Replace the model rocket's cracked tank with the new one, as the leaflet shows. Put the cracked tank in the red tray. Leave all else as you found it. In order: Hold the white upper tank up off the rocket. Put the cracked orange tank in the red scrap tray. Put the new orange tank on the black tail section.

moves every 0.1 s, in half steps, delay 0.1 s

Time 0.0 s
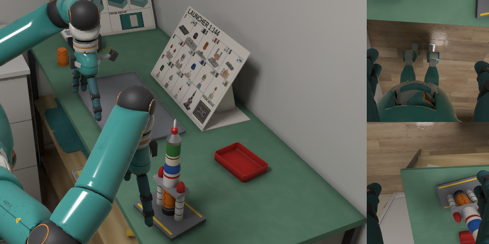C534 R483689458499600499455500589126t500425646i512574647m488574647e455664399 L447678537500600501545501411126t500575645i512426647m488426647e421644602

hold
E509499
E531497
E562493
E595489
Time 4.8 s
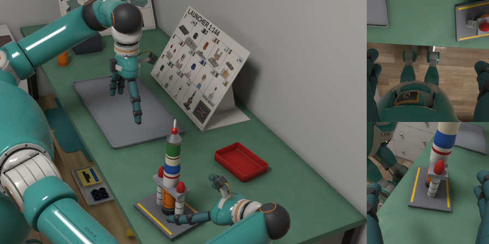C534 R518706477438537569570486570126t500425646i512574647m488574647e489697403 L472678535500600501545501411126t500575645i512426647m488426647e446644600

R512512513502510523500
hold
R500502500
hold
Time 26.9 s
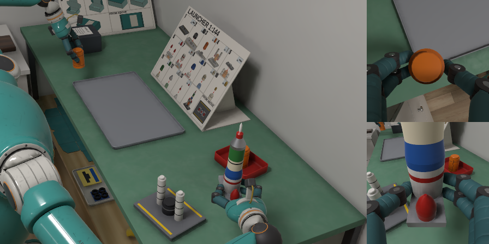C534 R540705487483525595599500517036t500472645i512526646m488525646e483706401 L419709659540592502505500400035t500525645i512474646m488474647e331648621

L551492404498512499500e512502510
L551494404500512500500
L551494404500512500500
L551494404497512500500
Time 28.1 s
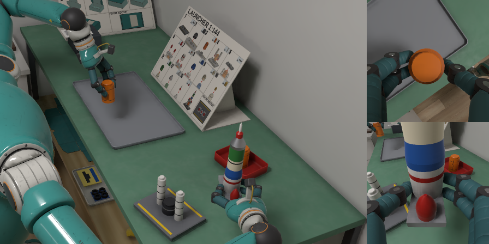C534 R540705487483525595599500517036t500472645i512526646m488525646e483706401 L452705597539592491478500403035t500525645i512474646m488474647e363657642

L553492403497512500500e647528508
L550492403498512499500e645522491
L550494403500512500500e643514476
L550494403500512500500e635504461
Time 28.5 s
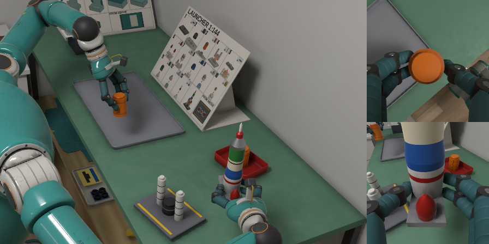C534 R540705487483525595599500517036t500472645i512526646m488525646e483706401 L463703576538591487469500405035t500525645i512474646m488474647e394663644

L551494404500512500500
L551492404498512499500
L551492404498510499500
L550494403498510499500
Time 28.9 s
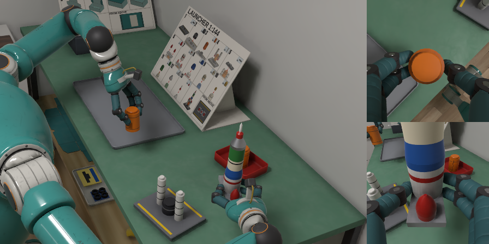C534 R540705487483525595599500517036t500472645i512526646m488525646e484706401 L475702555537591484461500408035t500525645i512474646m488474647e422664634

L550494403500512500500
L550494406501512498500
L550494406500512497500e565490419
L551496404498512499500e557490419
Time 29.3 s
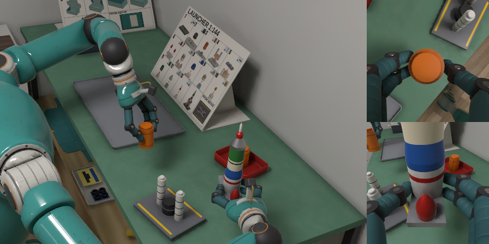C534 R540705487483525595599500517036t500472645i512526646m488525646e484706401 L485701535536592482454500411035t500525645i512474646m488474647e441663617

L550496403498512499500
L551496404498512499500
L549498410498512499500
L544498419498510499500
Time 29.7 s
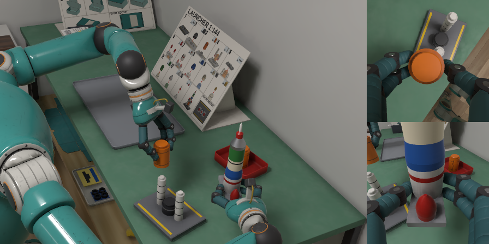C534 R540705487483525595599500517036t500472645i512526646m488525646e483706401 L497700514534592478446500416035t500525645i512474646m488474647e453662599

L534498437498508499500
L521498457500506497500
L510500479
hold
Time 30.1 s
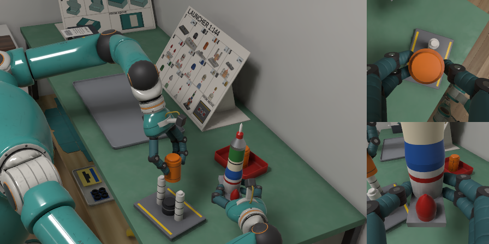C534 R540705487483525595599500517036t500472645i512526646m488525646e483706401 L503700502533591476441500419035t500525645i512474646m488474647e458661585

hold
hold
hold
L498512499502500504500
L497526497503500505500
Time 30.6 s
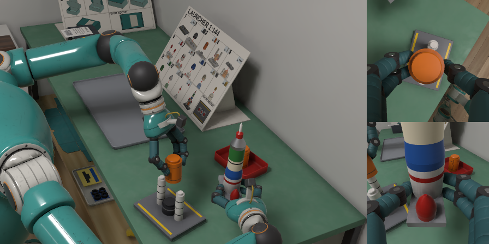C534 R540705487483525595599500517036t500472645i512526646m488525646e483706401 L503700502533591476441500419035t500525645i512474646m488474647e458661584

L497542497
L498550499502500501500
L500552500
L500550500
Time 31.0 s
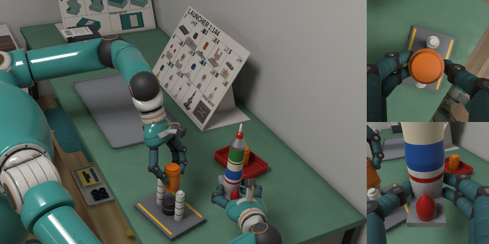C534 R540705487483525595599500517036t500472645i512526646m488525646e483706401 L503708501531592478441500419035t500525645i512474646m488474647e459665584

L500542500
L499530502
L500516500
Ri500490498m500490497 L500504500
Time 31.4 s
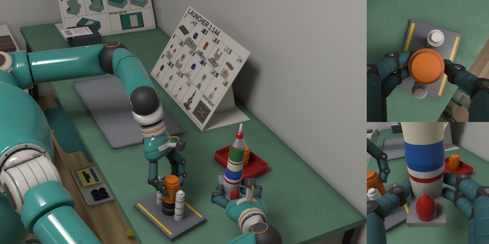C534 R540705487483525595599500517036t500472645i512526646m488525646e483706401 L503717501531593478441500419035t500525645i512474646m488474647e459670584

hold
hold
hold
L500500500
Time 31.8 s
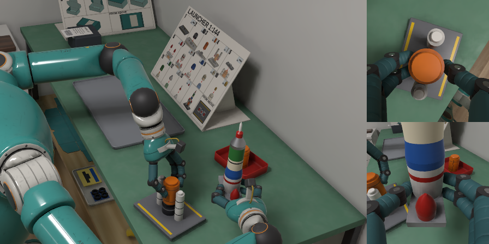C534 R540705487483525595599500517036t500472645i512526647m488525646e483706401 L503718501531593478441500419035t500525645i512474646m488474647e459671584

L498502499
L498504499
L498506499
L500508500
L500508500
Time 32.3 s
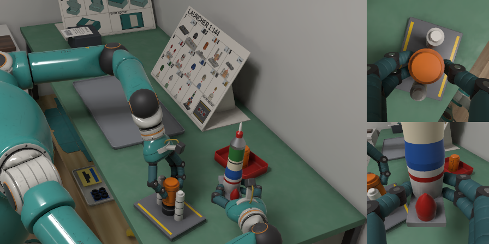C534 R540705487483525595599500517036t500472645i512526647m488525646e483706401 L502719501531592478441500419035t500525645i512474646m488474647e459671584

L500508500
L500508500
L500510500
L500510500
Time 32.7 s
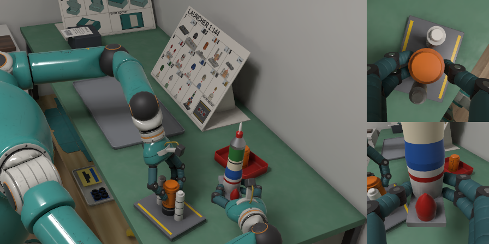C534 R540705487483525595599500517036t500472645i512526647m488525646e483706401 L502720501531593478441500419035t500525645i512474646m488474647e460672584

L500508500
L500500500
hold
L500500500
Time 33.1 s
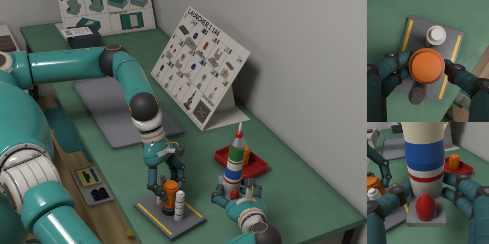C534 R540705487483525595599500517036t500472645i512526647m488525646e483706401 L502721501531592478441500419034t500526645i512474646m488474646e460672584

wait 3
Lt500494498i500504499m500505499
Lt500499500i500501500m500501500
Lt500501500i500499500m500499500
Lt500502500i500497500m500497500
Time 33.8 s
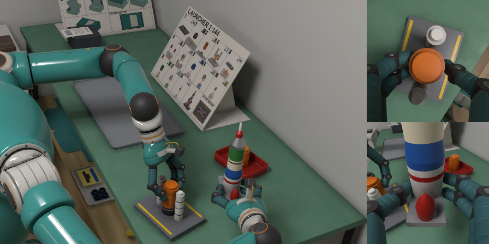C534 R540705487483525595599500517036t500472645i512526647m488525646e483706401 L502721501531593478441500419036t500526645i512474646m488474646e460672584

Lt500503500i500496500m500496500
Lt500507500i500494500m500494500
Li500496500
Li500497500
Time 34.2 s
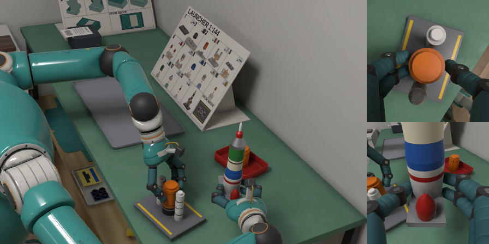C534 R540705487483525595599500517036t500472645i512526647m488525646e483706401 L502721501531593478441500419046t500532646i512469646m488469647e460672584

hold
hold
L499494502t500505500i500495500m500495500
L499480502
L500464500
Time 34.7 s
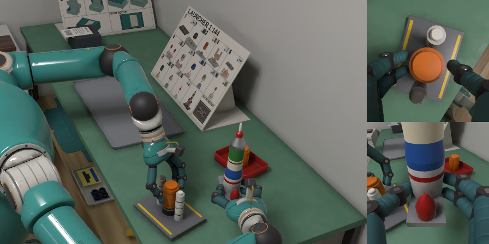C534 R540705487483525595599500517036t500472645i512526647m488525646e483706401 L502720501531593478441500419055t500536646i512465646m488465647e460672584

L501450498t500501500
R497500500500498500500 L500438500
R492500503500494500500 L499432504
R483500507500490500500 L497436513
